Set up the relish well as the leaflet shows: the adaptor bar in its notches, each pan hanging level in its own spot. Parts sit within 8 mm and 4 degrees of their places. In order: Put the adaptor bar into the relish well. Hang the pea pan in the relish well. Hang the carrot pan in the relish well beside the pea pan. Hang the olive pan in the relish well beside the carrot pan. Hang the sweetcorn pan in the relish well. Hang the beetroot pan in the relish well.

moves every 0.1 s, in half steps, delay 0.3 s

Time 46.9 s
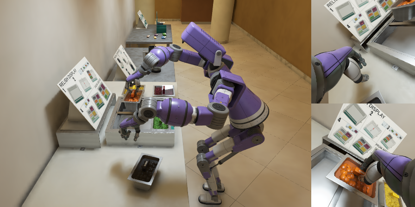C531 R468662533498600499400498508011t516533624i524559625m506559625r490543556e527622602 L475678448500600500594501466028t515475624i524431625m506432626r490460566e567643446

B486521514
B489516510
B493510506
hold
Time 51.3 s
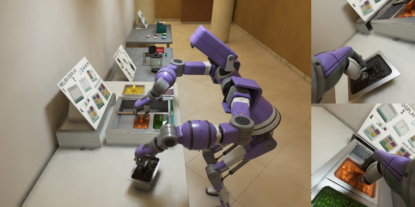C531 R477687513498600500400498501011t516533624i524559625m506559626r490544556e529639584 L487693428500600500596501471013t515468625i524441626m507440626r490460566e583646429

R500502500t501516495i498492498m500492497 L502496499t502480493i498511496m499512495r500500497
R500500500t500505499i499497500m500497499 L500484500r500500497
Rt500499500i500501500m500501500 L498466501
R500498500t500499500m500501500 L496440505500498500500r500500497
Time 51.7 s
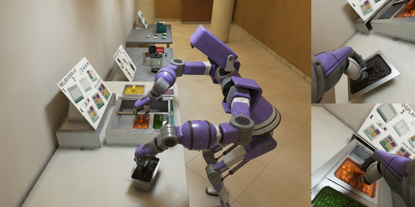C531 R477687513498600500400498501011t516533624i524559625m506559626r490544556e529640584 L488693428500600500596500471010t515467624i524441626m506441625r490460563e583646429

R503496500t500499499i500502499m500502499 L492416510500494500500
R503480500t500498500i500503500m500503500 L481400525500492500500
R500466507t500495500i500507500m500507500r500499501 L468398542501492502500m500510495r500499497
R501474536t500494501i500508500m500509500r500499505 L452414563501490502500e452464522
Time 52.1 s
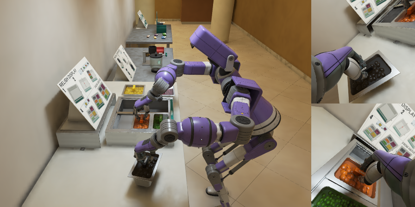C531 R477687513498600500400498501015t515531624i524561626m506560626r490544556e529639584 L487683429500600500596500473010t515467624i523441625m505442625r490460559e582644429

R502492572t500496500i500506500m500506499r500499505 L441440580498490501500e444462527
R503502598r500499505 L434466590498490501500t501480493r500499499
R503502608r500499505 L433484596500492500500
R503500613r500499504 L434492600500492500500
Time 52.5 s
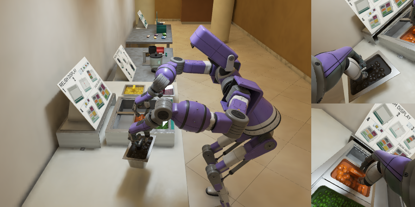C531 R477683520497600500400497501028t515526624i524569625m506569626r490542560e528637592 L478666440499600500598501479010t515467624i523441625m506442625r490459556e573638433

R502500614500500497500r500499504 L439496604498492501500
R500500615r500499502 L447496608500492503500e443482545
R497500610 L456496611501492502500e447480547
R492500611 L466496615501492502500e451476549
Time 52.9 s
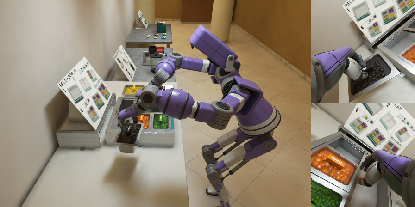C531 R477683542498600500400498501029t515525624i524569626m506569625r490541565e529637614 L464665460500600500599500485010t515467624i523441625m506442625r490458556e559634441

R488502611 L471496616498492501500
R482500610 L477496617500492503500
R477498607 L483498615501492502500
R473500607499500498500 L487502614501494502500e458486559
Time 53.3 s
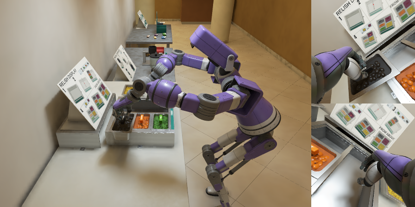C531 R476683565498600500400498501029t515525624i524569626m506569625r490540566e535638633 L456665483499600500600501491010t515467624i523441625m506442625r490458556e549630451

R469500609 L487504607500494500500e463482562
R467500606 L490508580
R463500607 L495512555500496500500
R459500602 L497506524
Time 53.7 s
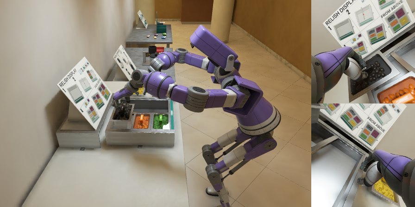C531 R469683590499600500400499501029t515525624i524569626m506569625r490540566e542640647 L452666509499600500600501496010t515467624i523441625m506442625r490458556e540627463

R458498603
R459498598500502500500
R461500591
R471500570
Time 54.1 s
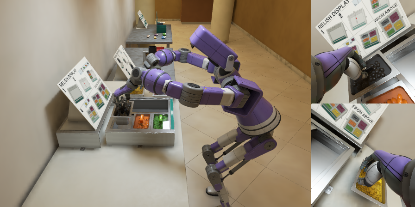C531 R461683611500600500400500501029t515525624i524569626m506569625r490540566e547642653 L451668514498600500600502498010t515467624i523441625m506442625r490458556e537627468

R480500551
R490498524
R497500510
hold
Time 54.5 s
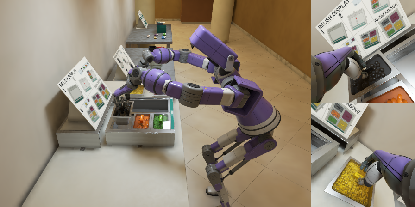C531 R455683623500600499400500502029t515525624i524569626m506569625r490540566e548643654 L451668514498600500600502498010t515467624i523441625m506442625r490458556e537627468

Lt500480492m500510496r500499500
L501500502
L498510501498502501500
L498522501498504501500
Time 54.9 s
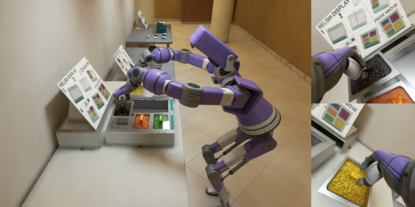C531 R455683625500600500400500502029t515525624i524569626m506569625r490540566e548643654 L452668514498600500600502498010t515467624i523441625m506442625r490458556e537627468

L497536500
L498544501
L500552500
L500552500
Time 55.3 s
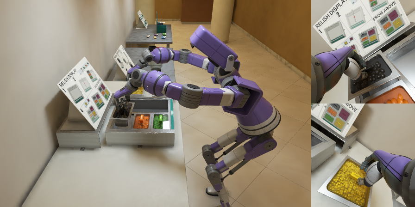C531 R455683625500600500400500502029t515525624i524569626m506569625r490540566e548643654 L451672514498600499600502496010t514467624i523441625m507441626r490457556e537629467

L502546499e498516497
L500534500e499510498
Re500492500 L500522500500502500500e497508500
L498514501e500504500
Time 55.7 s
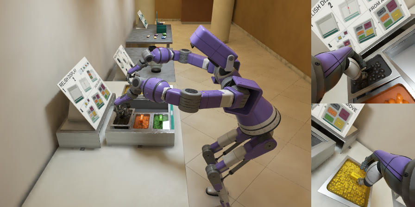C531 R455683625500600500400500502029t515525624i524569626m506569625r490540566e548643654 L451683514498600499600502496010t514467624i523442625m507441626r490457556e536634466

R500498500 L493504500
L490502500
L493504500t502480493
hold
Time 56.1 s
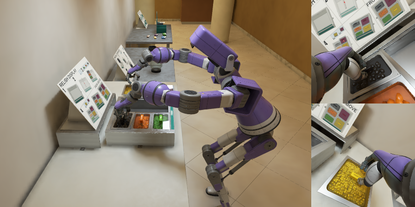C531 R455683625500600500400500502029t515525624i524569626m506569625r490540566e548642654 L450687514498600499600502495010t514467624i523442625m507441626r490457556e536635467

hold
R503512500
R503526500
R504536502
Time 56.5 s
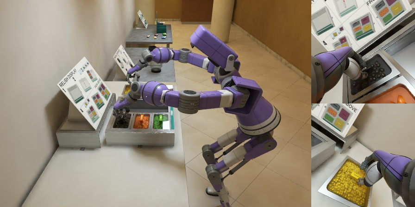C531 R455683625500600500400500502029t515525624i524569626m506569625r490540566e548642654 L449687514498600499600502495010t515467624i523442625m507442626r490457556e535635467

R501534502t500502500i500497500m500498500
R501532502t500504500i500494500m500495500
R501526502
Rt500503500i500494500m500495500
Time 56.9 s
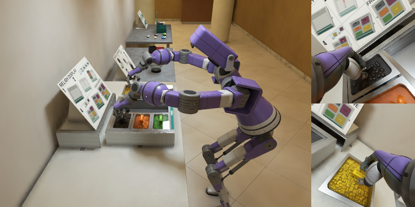C531 R455690625500600500400500502027t515526624i524568626m506568625r490540566e549644655 L449687514498600499600502495010t515467624i523442625m507442626r490457556e535635467

R500506500t500503500i500494500m500495500
R500500500t500503500i500494500m500495500
R502500499502498499500t500503500i500500499m500495500
Rt499503500m500501500
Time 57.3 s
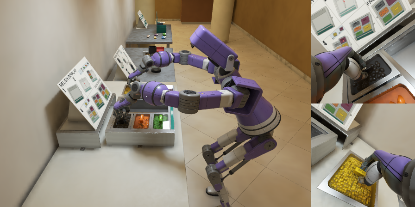C531 R455693625500600500400500502018t515530624i524562626m506563625r490540566e549646655 L449687514498600499600502495010t515467624i523442625m507442626r490457556e535635467

Rt499504500i499501499
hold
Rt501508498i499495499m500492498r500500499
Rt502518493i498489497m499486495r500500497
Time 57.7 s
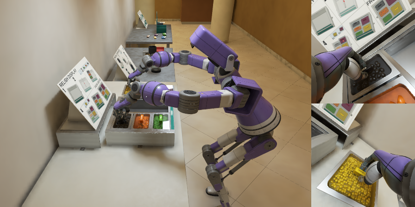C531 R455693625500600500400500501014t515533624i524563625m506563626r490540566e549646655 L449687514498600499600502495010t515467624i523442625m507442626r490457556e535635467

Rt504526488i498484494m499483492
R500498500r500500497 L501502502t501484495i499507497m499508496
R501486502t503527489m499484493r500500497 Lt500495499i500503499m500503499
R502468499i497486495 L503500500t500501500i500499500m500499500
R502440496t503527488r500500497 L503498500t500501500i500498500m500498500
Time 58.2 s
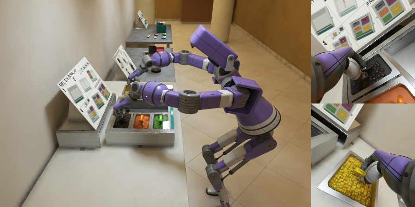C531 R455693625500600500400500501010t515535624i524560625m506560625r490540563e549646655 L449687514498600499600502495010t515468624i523442625m507442626r490457556e535635467

R505418489500500503500m499485492r500501497 L503494500t500502500i500498500m500498500
R515400472 L502480499t500502500i500498500m500498500
R527396454r500501497 L500460497500498500500t500505500i500494500m500493500r500501501
R541410432500500503500 L508434490500490500500t500506500i500493500m500491499r500501505
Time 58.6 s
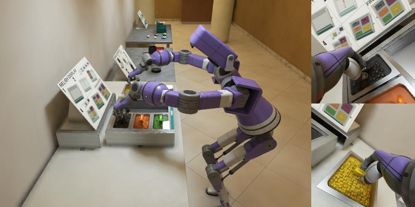C531 R456686625501600500400501501010t515535624i523560625m506559626r490540560e549642655 L449687514498600499600502495014t515469624i524440625m507440626r490457556e535635467

R550434418 L515418480500482500500t500504500i500494500m500493499r500503507
R556458409r500501499 L533420460500476500500r500502507e526454477
R559472403 L548432439500474500500r500501505
R561486399e489476481 L561450420500472497500r500500503
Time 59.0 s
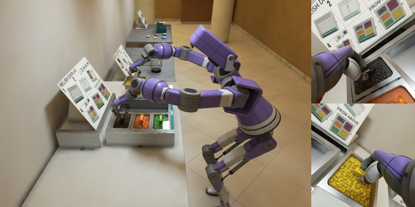C531 R463667612498600500400498501010t516535624i523560625m506559626r490542557e549635654 L451675512498600499600502501028t515475624i524433625m507432625r490458560e537630467

R559492400500502500500 L567470414500474497500
R561496399 L572484411500476497500r500500501
R561496399 L572494408500478500500
R560494401 L570498409500478497500
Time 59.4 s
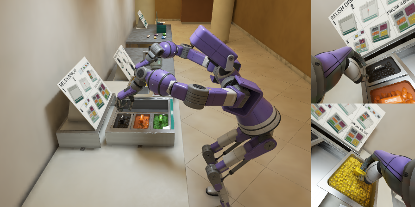C531 R475664592498600500400498502010t516535624i523560625m506559626r490543556e547631650 L462665498499600499598501520029t515475624i524432625m507431625r490460565e546625456

R559496400 L572502408500478497500
R557500407500500500500 L568500416500480497500
R554504410t501527488r500501500 L565500418499480498500
R542508431 L550500436499484498500e546532465
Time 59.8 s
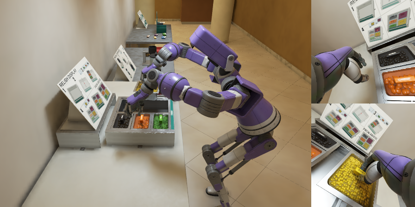C531 R486665574497600500400497502010t516535624i523560625m506559626r490543556e542628641 L475664482499600500594501533029t515475624i524432625m507431625r490460566e560628442

R528510456500500500500 L535500456502490499500e531526478
R512506479e494494485 L518502480500496497500e515516490
Re499496496 L507500493499498498500
R500492500
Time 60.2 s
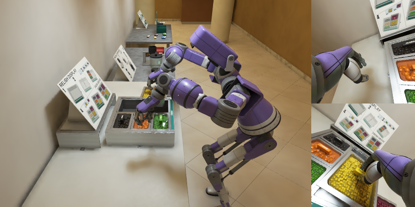C531 R496666558497600500400497502010t515535624i523560625m506559626r490543556e537626631 L487664467499600500589501545029t515475624i524432625m507431625r490460566e570634435

hold
hold
hold
R502506499500494500500
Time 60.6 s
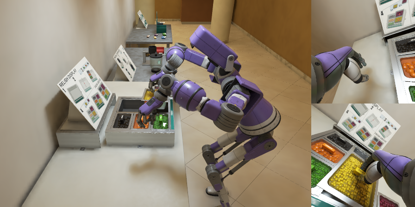C531 R497668556497600500400497502010t515535624i523560625m506559626r490544556e536626631 L488664466500600500589500546029t515475624i524432625m507431625r490460566e571635434

R503520500500490503500
R503536500500490503500
R503544500
R500550500
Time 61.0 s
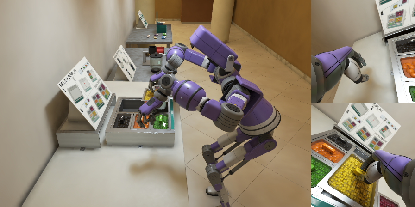C531 R497669556497600500400497500010t515535624i523560625m506559626r490544556e536627632 L488664465500600500589500546029t515475624i524432625m507431625r490460566e571634435

R500548500
R500540500
R502532499
R503522500
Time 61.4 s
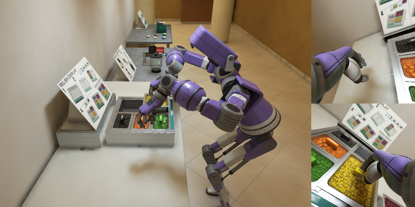C531 R497679556496600500400496497010t515535624i523560625m506559626r490544556e535633633 L488664465500600500589500546029t515475624i524432625m507431625r490460566e571634435

R504510499
R509502499
R512498499t500527488i499486495
R507498500
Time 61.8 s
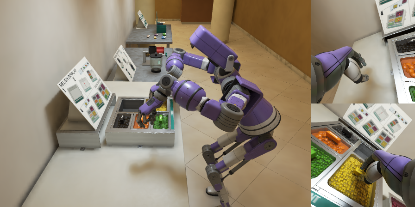C531 R497686556496600500400496497010t515535624i523560625m506559626r490544556e535636633 L488664466500600500589500546029t515475624i524432625m507431625r490460566e571634435

hold
hold
R500496500
hold
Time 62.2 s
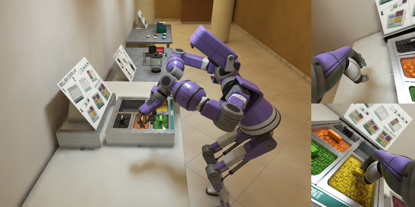C531 R499687556496600500400496497010t515535624i524560625m506559626r490544556e535637633 L488664466500600500589500546029t515475624i524432625m507431625r490460566e571634435

hold
R500500500t500514496i499493498m500492497
Rt501500500i500499500m500499500
R500498500t500499500i500501500m500501500
R500496500t500499500i500502500m500502500
R502482499t499499499i500502499m500502499
R502466506t500498500i500503500m500503500e507476507
R506466533t500492500i500507500m500508500r500498504
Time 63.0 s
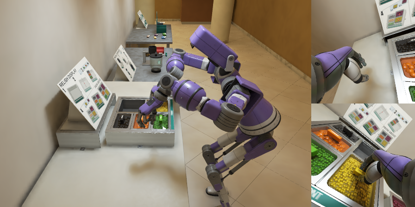C531 R498687556496600500400496497014t516532624i525562626m506561626r490544556e535637633 L488664466500600500589500546029t515475624i524432625m507431625r490460566e571634435

R512478565500500497500t500493500m500507500r500497506
R517490591500502497500i499504500r500497507
R518494602500502497500r500499505
R520498605r500500504
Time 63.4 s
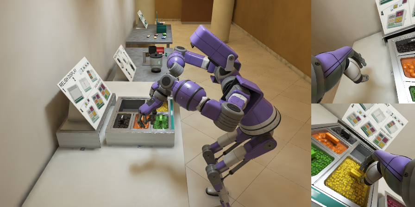C531 R500680565497600500400497497028t515525624i525569625m507568626r490541560e539633639 L488664465500600500589500546029t515475624i524432625m507431625r490460566e571634434

R521498610500502497500
R520500608r500500502
R519500607500502497500e592514572
R520502608e599512565
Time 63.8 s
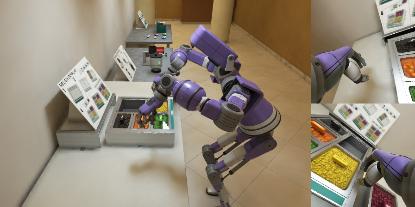C531 R503680584497600500400497498030t515525624i524569625m507569626r490540565e553636657 L488664466500600500589500546029t515475624i524432625m507431625r490460566e571634434

R520502605500502497500
R520506601
R516508592
R511512571
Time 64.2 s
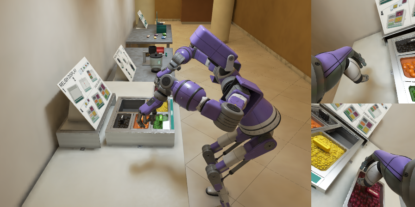C531 R508680609499600500400499499030t515524624i524569625m507569626r490540566e572639671 L488664466500600500589500546029t515475624i524432625m507431625r490460566e571634434

R508514546
R505510521
hold
hold
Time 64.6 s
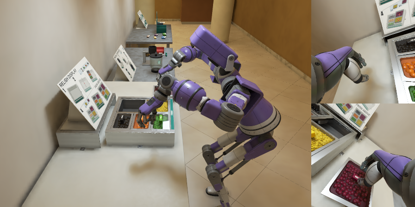C531 R510682621500600500400500499030t515524624i524569625m507569626r490540566e586644677 L488664466500600500589500546029t515475624i524432625m507431625r490460566e571634434

hold
R498514501499502498500
R498528501
R500536500
R503534500t500502501i500497500m500496500
